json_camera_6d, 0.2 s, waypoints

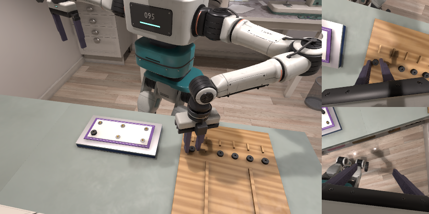R -401 -301 864, 0 74 67, -82 -38 42, 128. L 112 145 677, 1 74 67, 98 -15 15, 31. Base. Camera 587, 0 -74 -67
{"right": {"position": [-0.401, -0.301, 0.864], "rotation": [-0.568, 0.554, -0.609, -0.823, -0.380, 0.422], "gripper": 0.128}, "left": {"position": [0.112, 0.145, 0.677], "rotation": [-0.210, -0.659, 0.722, 0.978, -0.146, 0.151], "gripper": 0.031}, "base": [0.000, 0.000, 0.000]}

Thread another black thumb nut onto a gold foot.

{"right": {"position": [-0.401, -0.301, 0.865], "rotation": [-0.568, 0.554, -0.609, -0.823, -0.380, 0.422], "gripper": 0.128}, "left": {"position": [0.112, 0.146, 0.677], "rotation": [-0.210, -0.659, 0.723, 0.978, -0.145, 0.152], "gripper": 0.000}, "base": [0.000, 0.000, 0.000]}
